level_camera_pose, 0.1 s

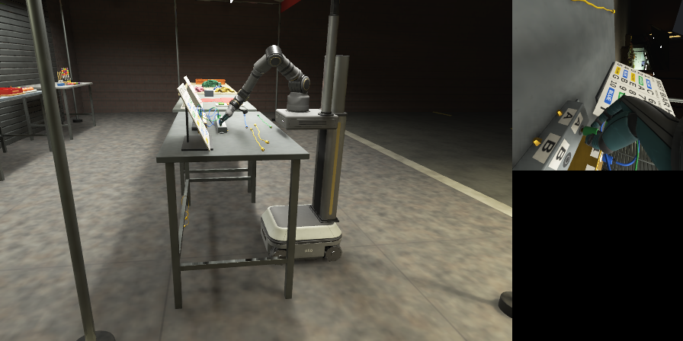R -196 326 1911, -66 75 6, -9 0 -100, 4, tips 11 28 104, 13 50 106, 5 38 53. Base. Camera 1203, 1 31 95, 100 -2 0
R451581728434575506491500400004t500500500i500500500m500500500 B500500500

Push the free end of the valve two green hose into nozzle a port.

R451582728434575506491500400006t500498500i499501500
